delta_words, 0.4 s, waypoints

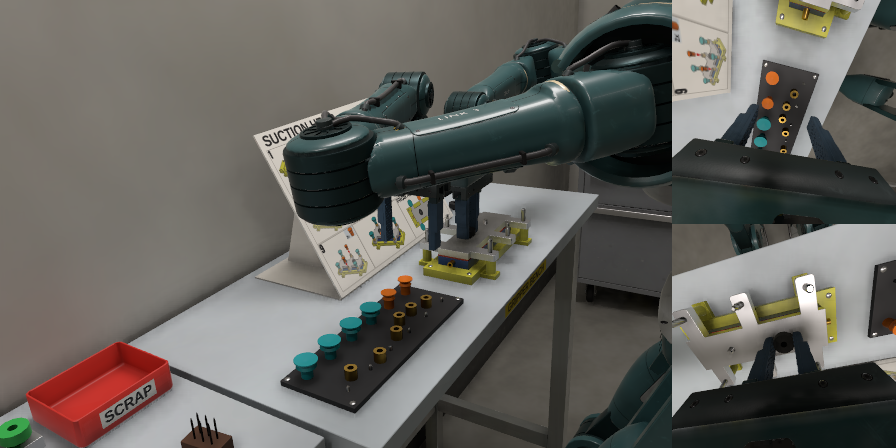R 200 404 1007, 0 100 0, -59 0 -81, 26. L 83 344 843, -1 100 0, 82 1 -57, 69. Base. Camera 468, -3 35 94, 100 8 0

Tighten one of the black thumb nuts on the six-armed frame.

R right 0 cw 49 close 26 B500500500
